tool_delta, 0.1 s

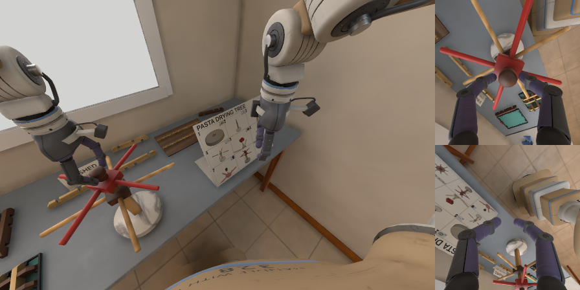R 110 278 257, 0 100 0, -10 0 -99, 22, tips 0 -20 146, 0 19 147. L -307 313 211, 0 100 0, 20 -1 -98, 39, tips 0 28 146, 0 -27 147. Base. Camera 614, 0 71 70, 100 0 0

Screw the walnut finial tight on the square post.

R500500500t500500500i500500500 L500500500500500500491t500495500i500505500 B500500500
